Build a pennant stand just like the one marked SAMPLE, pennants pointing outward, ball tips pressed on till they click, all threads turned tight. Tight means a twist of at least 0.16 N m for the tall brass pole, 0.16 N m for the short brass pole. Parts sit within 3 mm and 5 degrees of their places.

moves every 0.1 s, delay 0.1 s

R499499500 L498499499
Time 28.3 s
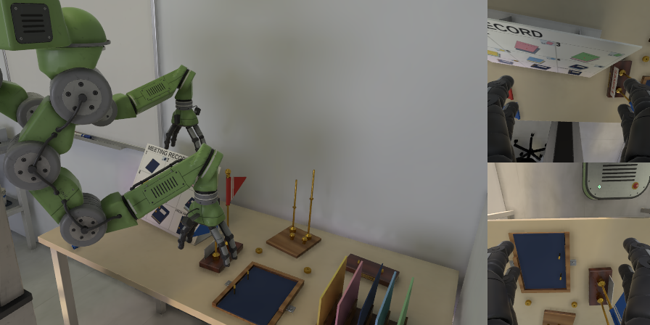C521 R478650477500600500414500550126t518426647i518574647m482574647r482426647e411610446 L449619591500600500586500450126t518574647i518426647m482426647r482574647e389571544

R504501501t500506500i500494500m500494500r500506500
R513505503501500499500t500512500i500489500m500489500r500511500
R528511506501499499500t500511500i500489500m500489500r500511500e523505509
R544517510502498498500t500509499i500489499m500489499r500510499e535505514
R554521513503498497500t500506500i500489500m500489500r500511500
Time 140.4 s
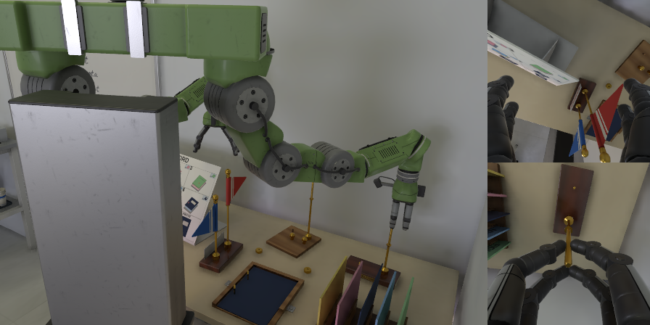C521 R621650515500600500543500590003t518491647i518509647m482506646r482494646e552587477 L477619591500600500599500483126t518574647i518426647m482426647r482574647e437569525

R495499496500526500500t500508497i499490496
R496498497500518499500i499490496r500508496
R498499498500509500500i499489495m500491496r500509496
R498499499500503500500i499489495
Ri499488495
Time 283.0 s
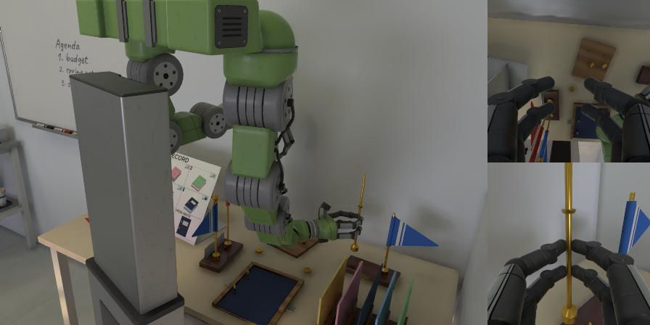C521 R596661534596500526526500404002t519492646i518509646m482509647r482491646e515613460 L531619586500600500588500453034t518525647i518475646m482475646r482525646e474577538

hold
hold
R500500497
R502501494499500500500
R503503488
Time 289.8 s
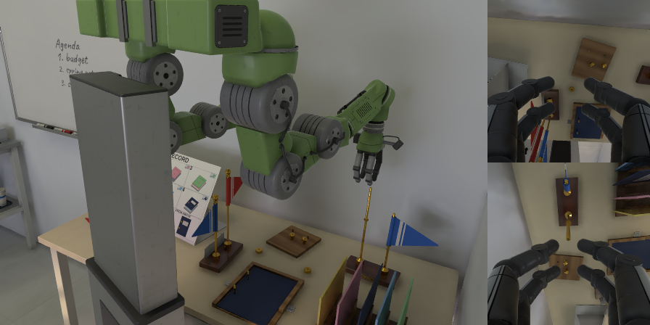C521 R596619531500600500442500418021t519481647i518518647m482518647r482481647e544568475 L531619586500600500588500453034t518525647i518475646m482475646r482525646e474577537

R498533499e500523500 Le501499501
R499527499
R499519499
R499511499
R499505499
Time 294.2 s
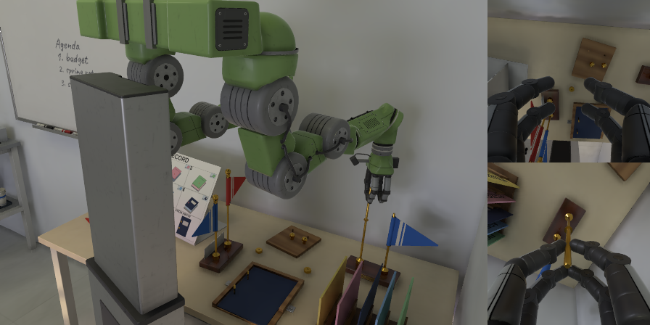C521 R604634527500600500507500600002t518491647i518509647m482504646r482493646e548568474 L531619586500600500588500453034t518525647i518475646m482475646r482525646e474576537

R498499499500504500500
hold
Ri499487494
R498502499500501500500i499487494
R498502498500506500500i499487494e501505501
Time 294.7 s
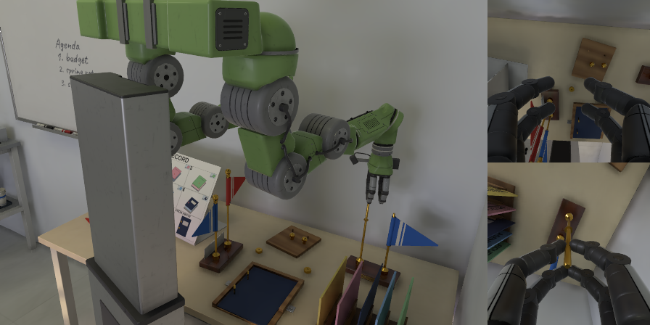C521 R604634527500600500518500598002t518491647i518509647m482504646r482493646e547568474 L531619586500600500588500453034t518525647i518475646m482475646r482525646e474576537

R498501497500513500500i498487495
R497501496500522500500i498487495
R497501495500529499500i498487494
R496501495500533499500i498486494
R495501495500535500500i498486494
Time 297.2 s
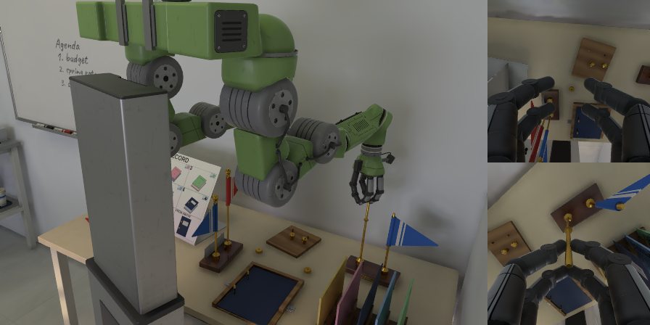C521 R596635526500600500542500409002t518491647i518509647m482504646r482493646e541569471 L531618586500600500588500453034t518525647i518475646m482475646r482525646e474577537

Ri497486494
Ri497486494
Rt501507497i497489496m500492496r500508497
R498501499t500502499i499496499m500497499r500503499e500504500
R498501499500498500500t500499500i500501500m500501500r500499500
R499500497500490500500t500499500i500501500m500501500r500499500
R501500496500478500500t500498500i500502500m500502500r500498500
R502500495500465500500t500497500m500502500r500498500
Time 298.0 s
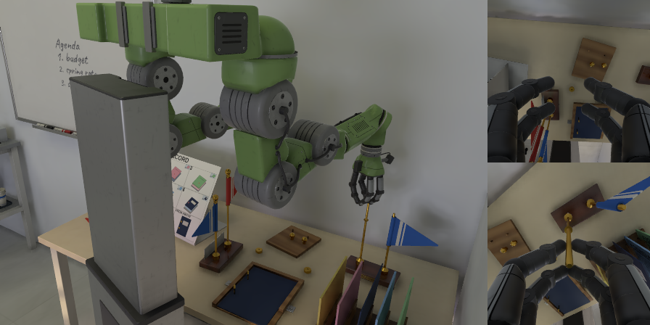C521 R596635526500600500547500412005t518490647i518511648m482506647r482491646e541571471 L531618586500600500588500453034t518525647i518475646m482475646r482525646e474577537

R504499494500454500500t500494500i500505499m500507500r500494500
R506499494500447500500i500505499m500509500r500494500
R507499495500444500500r500495500
R507499497500443501500i500502500
R508499499499442500500
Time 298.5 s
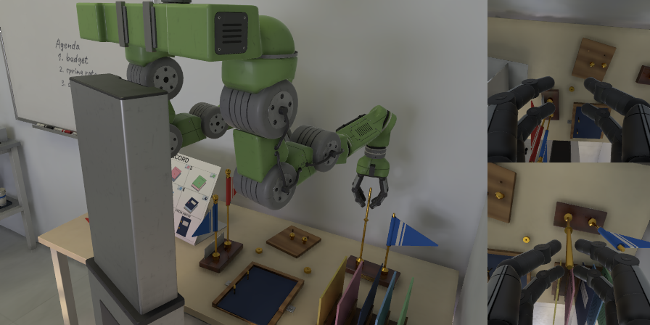C521 R599635523501600500596500473016t518484647i518516647m482514646r482486646e542574470 L531618586500600500588500453034t518525647i518475646m482475646r482525646e474577537

R509499501499442500500r500499500
R507499503500442500500
R506499504500443500500
R505499505500443500500
R504499506500442500500
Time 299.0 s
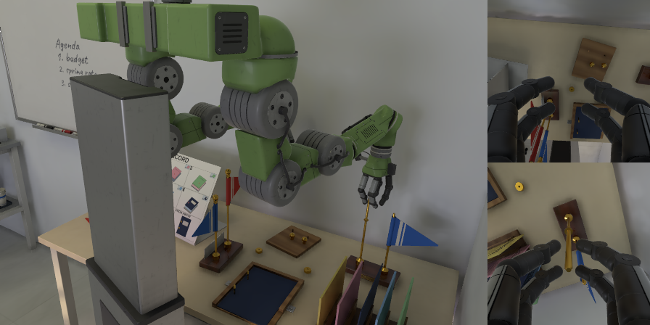C521 R603635525500600500572500569017t518484647i518517647m482516647r482484646e546577472 L531619586500600500588500453034t518525647i518475646m482475646r482525646e474577537

R502499508500442500500
R500500508500443500500
R498499508500443500500
R497499508500442500500
R495499507499442500500
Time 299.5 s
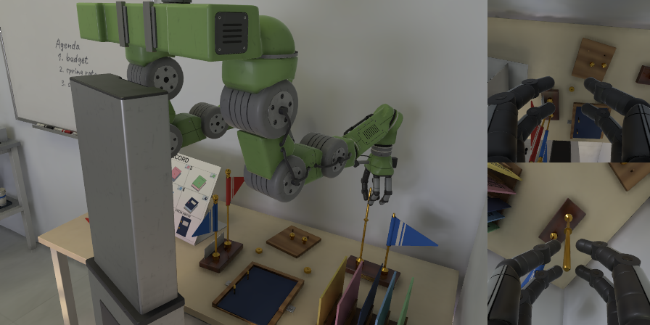C521 R604635529500600500478500598017t518484647i518517647m482516647r482484646e548580475 L531619586500600500588500453034t518525647i518475646m482475646r482525646e474577537

R493499506500443500500
R492499505500443500500
R491500503500442500500
R490499501500442500500
R489500499499442500500
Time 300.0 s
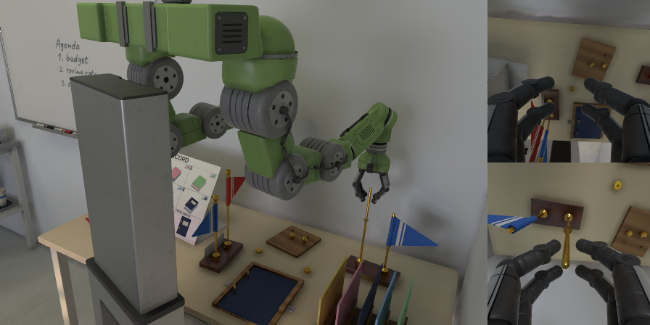C521 R601635532500600500405500531017t518484647i518517647m482516647r482484646e547584477 L531619586500600500588500453034t518525647i518475646m482475646r482525646e474577537

R490499498499443500500
R491500497499445501500
R493500495500449501500
R495499495500459500500
R496499495500470500500
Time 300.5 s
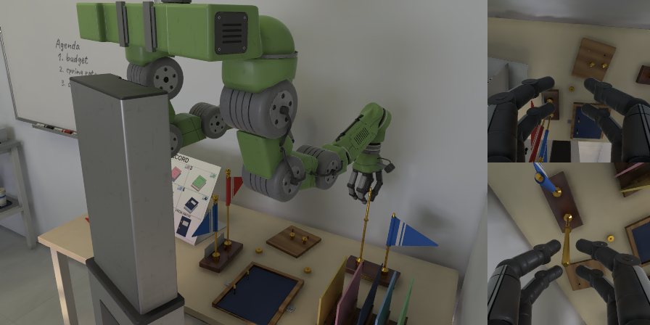C521 R597635531500600500422500437017t518484647i518517647m482516647r482484646e545589476 L531619586500600500588500453034t518525647i518475646m482475646r482525646e474577537

R497499497500484500500
R498499498500494500500
hold
Re505510505
hold
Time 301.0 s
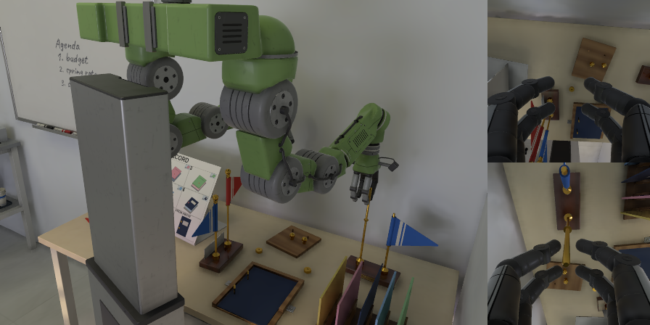C521 R596635530500600500443500418017t518484647i518517647m482516647r482484646e544591475 L531619586500600500588500453034t518525647i518475646m482475646r482525646e474577537

hold
R500499499t500504500i500496500m500497500r500502500
R501499499t500506500i500494500m500495500r500505500
Rt500506500
Rt500506500i500494500m500495500r500505500
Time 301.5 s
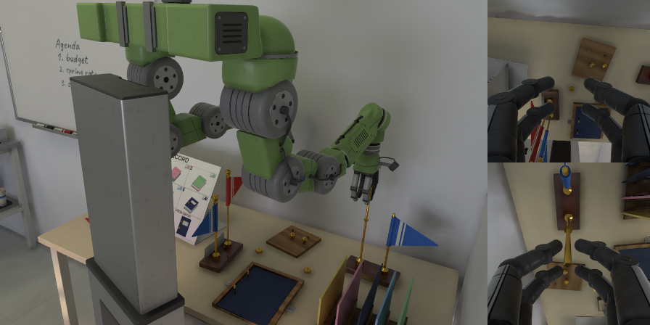C521 R596635530500600500443500418011t518487647i518514647m482514647r482486646e544591476 L531619586500600500588500453034t518525647i518475646m482475646r482525646e474577537

Rt500506500i500494500m500495500r500505500
Rt500501499i500499499m500495500r500505500
Ri500499499m500495500r500505500
Rt500504499i500496499m500499500r500501500
Rt500508497i500491497m500495497r500505497
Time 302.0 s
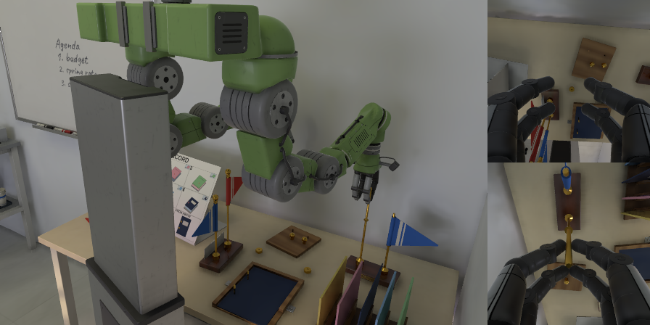C521 R596635530500600500443500418005t518490647i518511647m482507647r482492647e544591476 L531619586500600500588500453034t518525647i518475646m482475646r482525646e474577537

Rt500511496i500486495m500490495r500509495
Rt500511495i500485493m500489494r500510494
Rr500509496
Rr500509496
Ri500486494m500491496
R499498498
R499496498
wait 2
R499497498500501500500
R499497499500507500500
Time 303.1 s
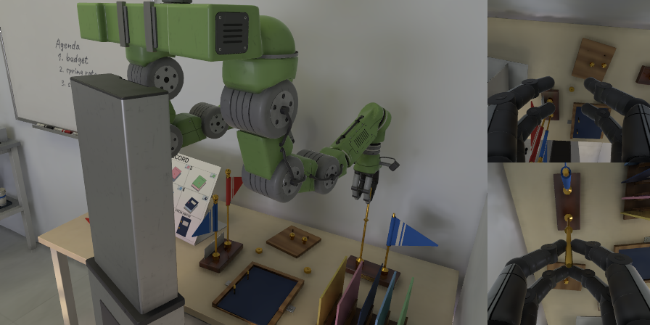C521 R596635530500600500443500418002t518492647i518510647m482505645r482494645e544591476 L531619586500600500588500453034t518525647i518475646m482475646r482525646e474577537

R500497501500515500500
R502497502500524499500
R503497502500531499500
R504497502500536499500
R504497502500538499500
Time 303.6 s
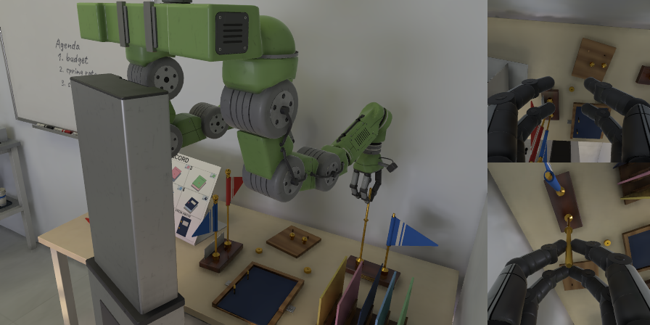C521 R597634531500600500420500440002t518492647i518510647m482505645r482494645e545589476 L531619586500600500588500453034t518525647i518475646m482475646r482525646e474577537

R504497500500538499500
R504498499500538500500
R505498499500539500500
R505498498500539499500
R505498497500539499500
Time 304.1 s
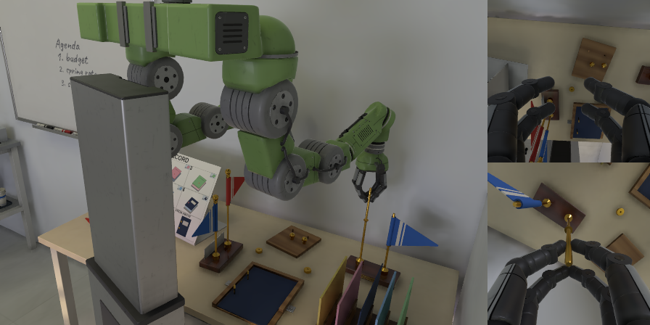C521 R600634532500600500400500504002t517492647i518509647m482505645r482494645e547584477 L531619586500600500588500453034t518525647i518475646m482475646r482525646e474577537

R504498496500539500500
R504498496500539500500
R503498495500539500500
R503497494500539499500e503495499
R502498493500538499500e502498498
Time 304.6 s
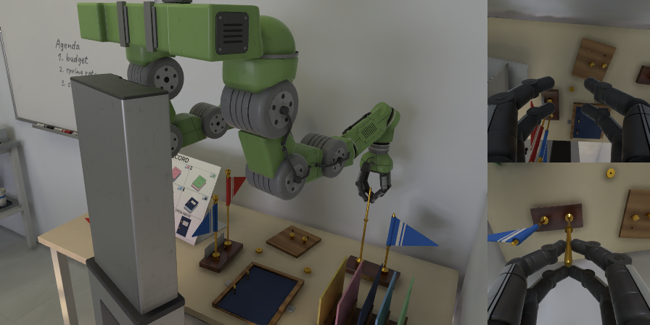C521 R603634531500600500426500568002t517492647i518509647m482505645r482494645e548580477 L531619586500600500588500453034t518525647i518475646m482475646r482525646e474577537

R501498493500538500500
R500498493500539500500
R499498493500538500500
R498498494500534500500
R498498495500528500500
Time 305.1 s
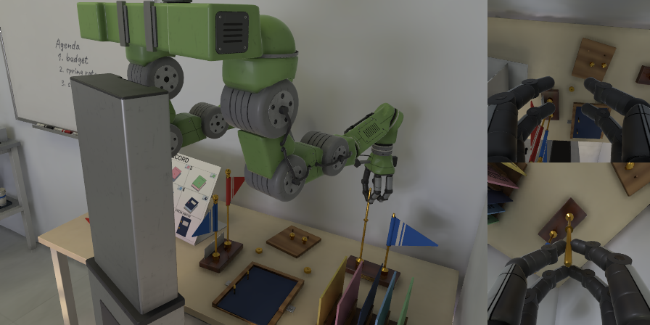C521 R605634528500600499486501599002t517492647i518509647m482505645r482494645e548578475 L531619586500600500588500453034t518525647i518475646m482475646r482525646e474577537

R498497496500520500500t501510496i499486494
R497497498500511500500i499486494
R498498499i499486494
Ri498486494
R498498499i498486494
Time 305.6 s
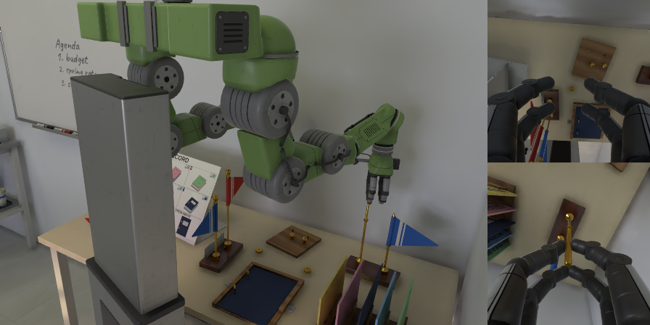C521 R604634527500600499517501598002t517492647i518509647m482505645r482494645e548577474 L531619586500600500588500453034t518525647i518475646m482475646r482525646e474577537

R498498499500501500500i498486494
R498498498500507500500i498486494
R498498497500514500500i498485494
R497498495501522500500i498485494
R496498495501528500500i498485494
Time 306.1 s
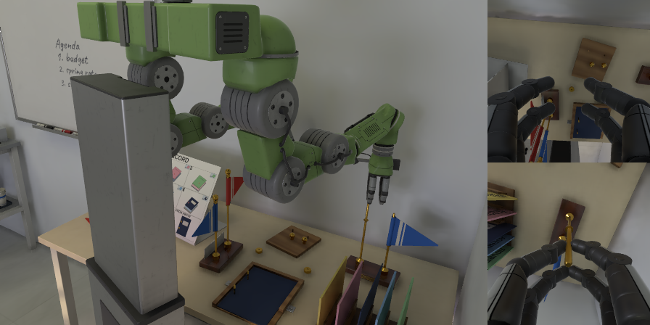C521 R604634526500600499527501596002t517492647i518510647m482505645r482494645e547577474 L531619586500600500588500453034t518525647i518475646m482475646r482525646e474577537

R495498494500533500500i498485493e499498498
R494498494500536500500i498485493e499502498
R494498495500536500500i498485493e498503498
R494498496500536500500i498485493
R493498497500536500500i498485493e498498498
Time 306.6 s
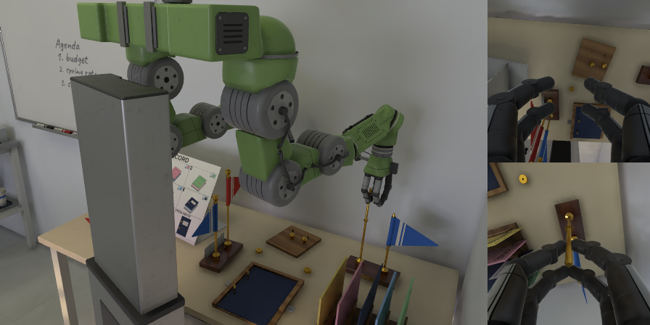C521 R603634524500600500575500566002t518492647i518510648m482505645r482494645e546577471 L531619586500600500588500453034t518525647i518475646m482475646r482525646e474577537

R492498497500537500500i498485493e497501498
R492498497501536500500i497485493e497501498
R492498498501536500500i497485493e497499498
R492498499500536500500i497485493e498501500
R493498500500536500500i497485493e498501501
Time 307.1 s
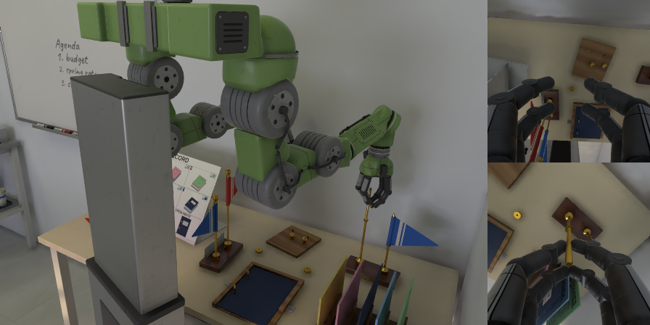C521 R600634523500600500600500507002t518492647i518510648m482505645r482494645e543577470 L531618586500600500588500453034t518525647i518475646m482475646r482525646e474577537

R493498501501536500500t501510496i497485493e498499501
R493498502501537500500i497485493e498501501
R493498503500537500500i497486494
R494498504500536500500i497486494
R495498504500534500500i497487494e500497503
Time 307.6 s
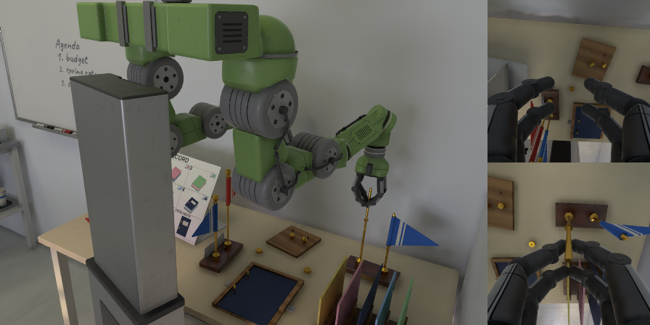C521 R597634523500600500583501444000t518493647i518508647m482505645r482494645e541578469 L531619586500600500588500453034t518525647i518475646m482475646r482525646e474577537

R496500504500532500500t500507497m500490496r500510496e500502503
R498499503500527500500e501501503
R499499502500519500500i500489495
R499500500500510500500t500508496
hold
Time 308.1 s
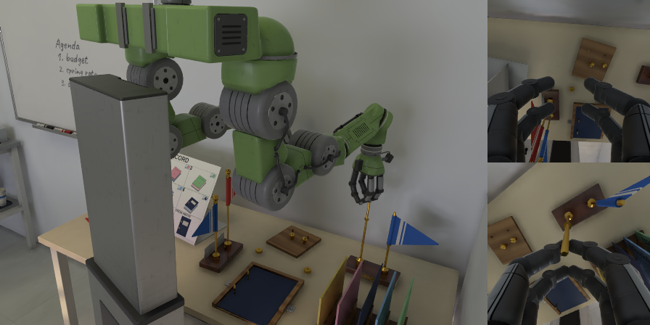C521 R595634525500600500545500411000t518495647i518506646m482505646r482494646e541577470 L531618586500600500588500453034t518525647i518475646m482475646r482525646e474577538

hold
R500499499
hold
Rt501504497i500494497m500495497r500506497
Rt501496499i500503499m500504499r500497499
Rt500490500i500510501m500510501r500490501
Rt500490500i500511501m500510501
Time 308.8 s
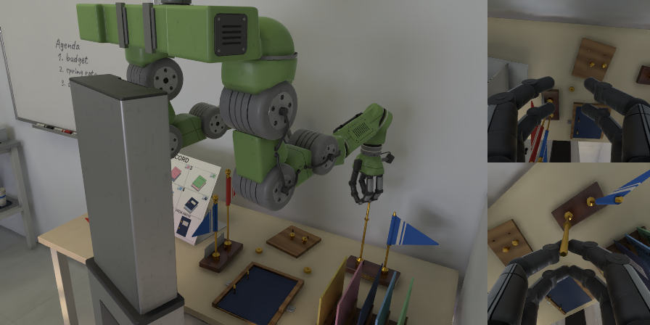C521 R595634526500600500543500410000t518493646i518506646m482506646r482493645e541576470 L531619586500600500588500453034t518525647i518475646m482475646r482525646e474577538

Rt500492500i500508501
Rt500497500
Rm500501500
Rt500501500
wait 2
R500500499500500499500
R501500499500499499500
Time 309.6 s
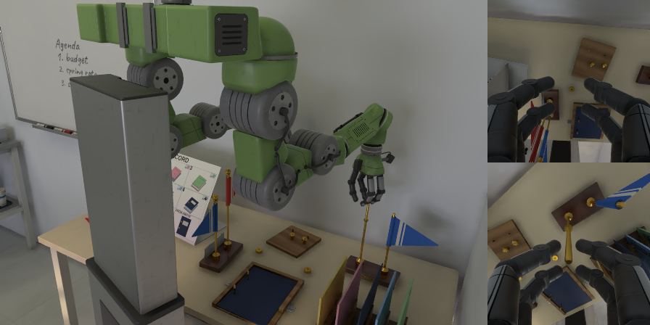C521 R595634526500600500543500410017t518484646i518516647m482516647r482484647e541576470 L531619586500600500588500453034t518525647i518475646m482475646r482525646e474577537

R501499498500490499500
R502499497500478500500
R503500494500463500500
R505500494500452500500
R506500494500444500500
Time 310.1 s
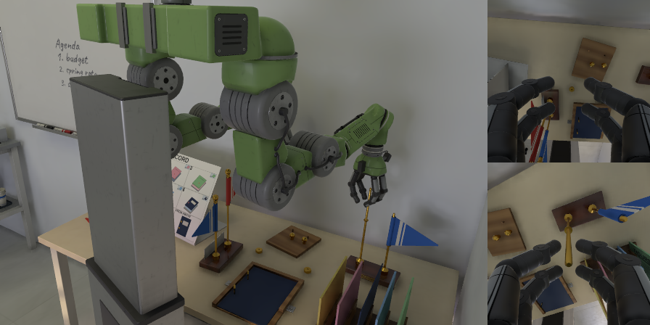C521 R597634525500600500567500426017t518484646i518516647m482516647r482484647e541578470 L531619586500600500588500453034t518525647i518475646m482475646r482525646e474577537

R507499496499441500500
R508499497499440500500
R508499499500440500500
R508500501500439500500
R507500503500439500500
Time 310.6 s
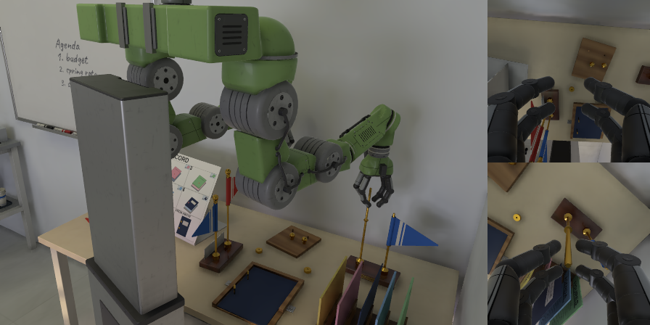C521 R601634523500600500598500520017t518484646i518516647m482516647r482484647e544581471 L531619586500600500588500453034t518525647i518475646m482475646r482525646e474577537

R506499505500439500500
R504499506500440500500
R503499507500440499500
R501500508499440499500
R499500508499439500500
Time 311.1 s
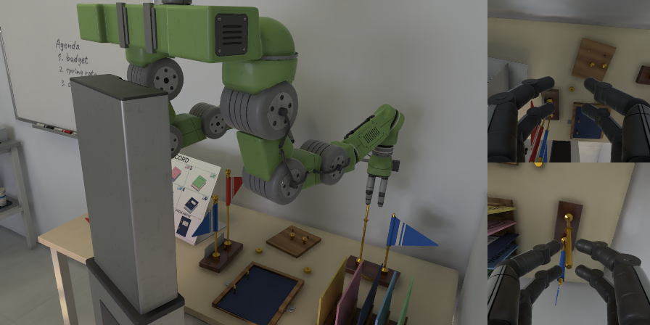C521 R604634526500600501528499596017t518484646i518516647m482516647r482484647e548584474 L531619586500600500588500453034t518525647i518475646m482475646r482525646e474577537

R497499508500440500500
R495499508500440500500
R494500506500439500500
R493499505500439500500
R491499503499440500500
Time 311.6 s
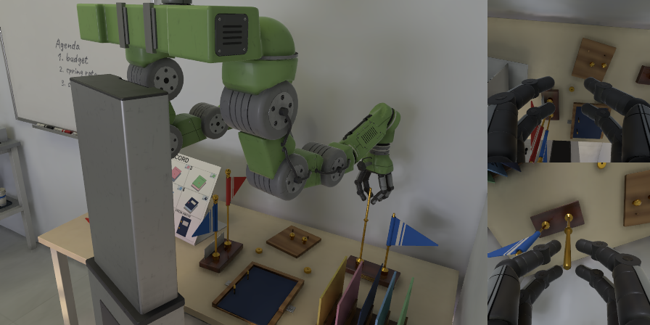C521 R603635531500600500428500570017t518484646i518516647m482516647r482484647e548587477 L531619586500600500588500453034t518525647i518475646m482475646r482525646e474577537

R490499502499440500500
R490500500500439500500
R491500498500440500500
R491500496499440500500
R492499495499442500500
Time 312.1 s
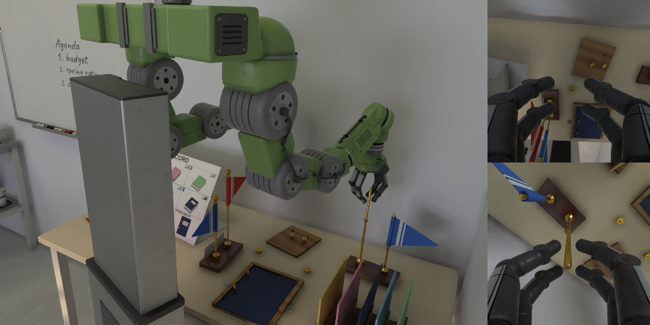C521 R599635532501600500405501469017t518484646i518516647m482516647r482484647e546592477 L531619586500600500588500453034t518525647i518475646m482475646r482525646e474577537

R493499493500446500500
R495499494500456500500
R497499495500468500500
R499499497500483500500
hold
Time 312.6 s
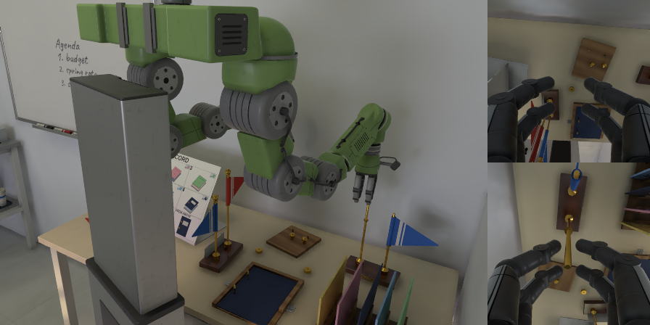C521 R596635529501600501461501408017t518484646i518516647m482516647r482484647e545596476 L531619586500600500588500453034t518525647i518475646m482475646r482525646e474577537

R499499499
hold
Rt500502500i500497500m500497500r500503500
R498499499500500500500t500504500i500495500m500495500r500505500
Rr500505500
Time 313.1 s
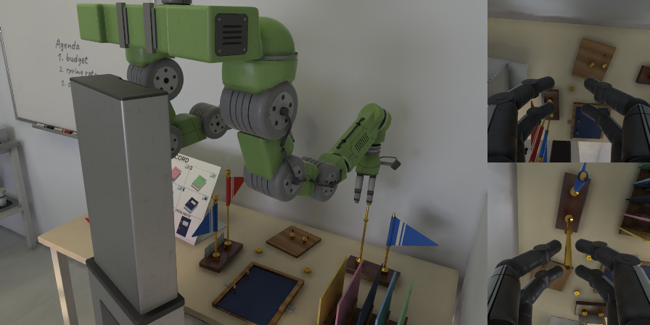C521 R596635529501600501466501406014t518485646i518515647m482515647r482485647e545596475 L531619586500600500588500453034t518525647i518475646m482475646r482525646e474577537

Rt500504500i500495500m500495500r500505500
Rt500504500i500495500m500495500r500505500
Rt500504500i500495500m500495500r500505500
Rt500499500i500498500m500495500r500505500
Rt500502499i500496498m500497499r500503499
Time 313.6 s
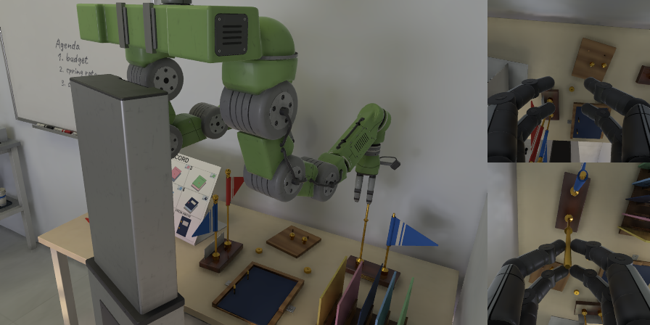C521 R596635529501600501466501406004t518490647i518510647m482508647r482492647e544596475 L531619586500600500588500453034t518525647i518475646m482475646r482525646e474577537

Rt500505497i500491496m500493496r500507496
Rt500509496i500488494m500489494r500511494
Rm500490495r500510495
Rt500508497i500489495
hold
R499498500500501500500
R499498500500506500500
R499499501500513500500
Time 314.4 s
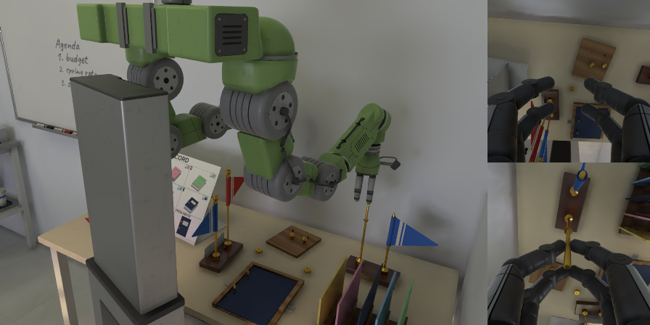C521 R596635529500600500464500407002t518490646i518508646m482506646r482494646e545596476 L531619586500600500588500453034t518525647i518475646m482475646r482525646e474577537

R500499502500522500500
R501499503500529500500
R502499504500534499500t500506497i500491496m500492496r500508496
R502498503500536499500t500505498i500492497m500494497r500506497
R503499503500536499500t501506497i500491496m500492496r500508496
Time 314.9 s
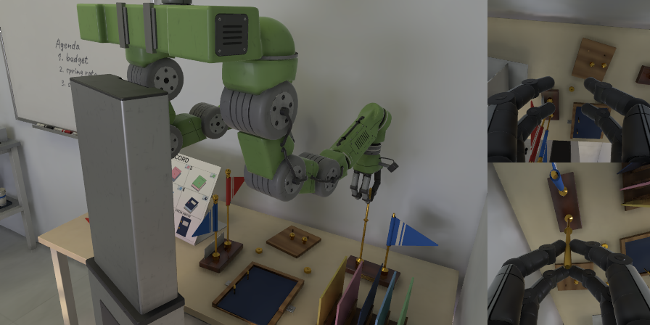C521 R597635531501600500426500433002t518490646i518509646m482506646r482494646e545593477 L531619586500600500588500453034t518525647i518475646m482475646r482525646e474577537

R504499502500536500500t501507497i500489495m500491496r500509496
R504499501500536500500t501508497
R504499500501536499500
R505499500501536499500
R505499499500536499500
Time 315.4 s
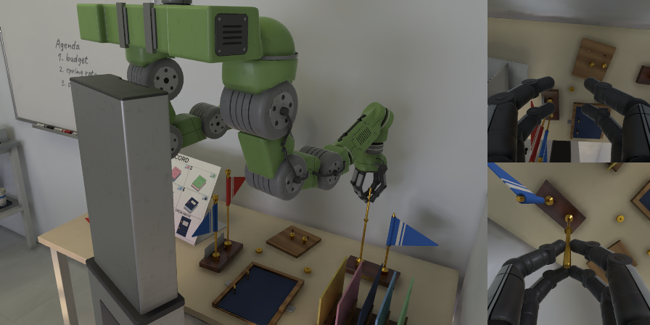C521 R599635532501600500400501491002t518490646i518508646m482506645r482494646e546589478 L531619586500600500588500453034t518525647i518475646m482475646r482525646e474577537

R504499498500536500500
R504499498500536500500
R505499497500537500500
R504498496500537499500t500506497i500491496m500492496r500508496
R503499496500536499500t500505498i500492497m500494497r500507497
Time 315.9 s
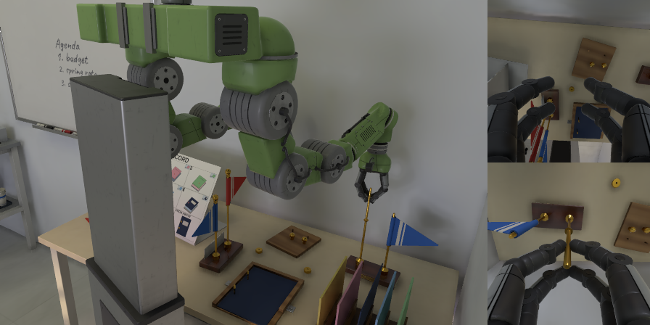C521 R602635531500600499416501554002t518491646i518509646m482506645r482494646e548585478 L531619586500600500588500453034t518525647i518475646m482475646r482525646e474577537

R503499495500536499500t500506497i500491496m500492496
R503499495501536500500t500506498i500492497m500494497
R502499494501536500500t500505498i500493497m500495498r500505498
R501499494500535500500t500506498i500492497m500493497r500507497
R500499494500532499500i500491496m500492497r500508497
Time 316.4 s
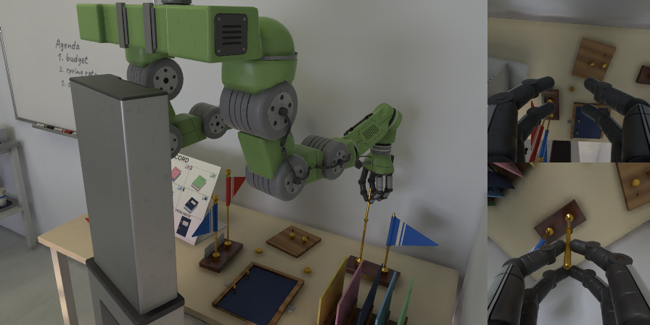C521 R604635529500600499466501594003t518490646i518509646m482506645r482494646e549582477 L531619586500600500588500453034t518525647i518475646m482475646r482525646e474577537

R500499495500526499500t501507497i500489496m500491496r500509496
R499499496500519500500i500490496m500492497r500508497
R499499498500510500500t501505497i500492496m500493497r500506497
R500499498500504500500t500505498i500493497m500495498r500505498
Rt500504498i500494498m500496498r500504498
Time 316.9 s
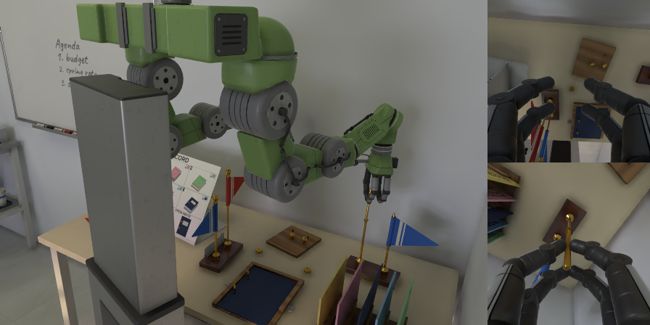C521 R604635528500600499500501600002t519490646i518508646m482506646r482494646e548580475 L530619586500600500588500453034t518525647i518475646m482475646r482525646e474577537

Rt500504499i500495499
R500499499t500503499i500496499m500497499r500503499
Rt500501500i500498499m500499500r500501500
Rt500499500i500500499m500501500r500499500
Ri500501500r500499500
Rt500498500i500502500m500502500r500498500
Rt500498500i500502500m500502500r500498500
Rt500496500i500504500m500504500r500496500
Rt500497500m500505500r500494500
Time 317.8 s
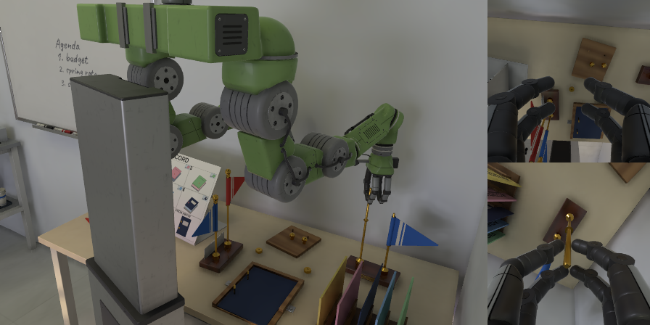C521 R604635528500600499500501600008t519487647i518511647m482509646r482491646e548580475 L531619586500600500588500453034t518525647i518475646m482475646r482525646e474577537

Rm500505500r500494500
Ri500502500
Rm500503501
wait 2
Rt500505500i500494500m500495500r500504501
hold
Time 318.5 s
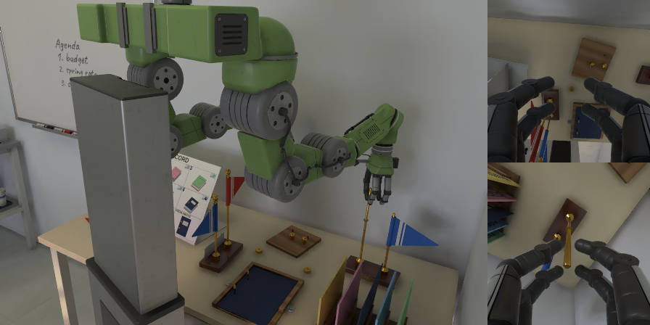C521 R604635528500600499500501600015t519485647i518515647m482515647r482485646e548580475 L531619586500600500588500453034t518525647i518475646m482475646r482525646e474577537

Rt500505500i500494500m500494500r500505500
Rt500505500i500494500m500495500r500506500
Rt500501500i500499500m500495500r500506500
Ri500499499m500495500r500506500
Rt500504498i500494497m500497498r500503498
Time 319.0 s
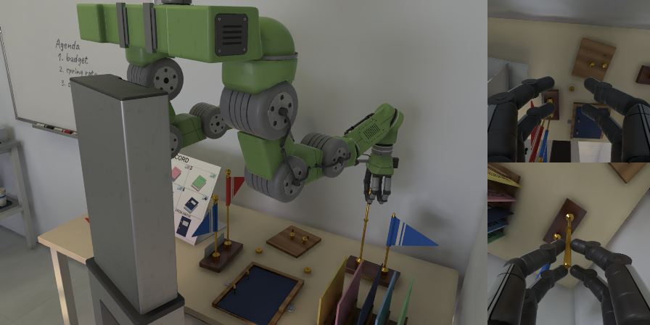C521 R604634528500600499500501600004t519490647i518510648m482508647r482492647e548580475 L531619586500600500588500453034t518525647i518475646m482475646r482525646e474577537

Rt500508497i500488495m500492496r500507496
Rt500510496i500485494m500489494r500510494
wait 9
R499499498500507500500
R499499497500515500500
R499499495500524500500
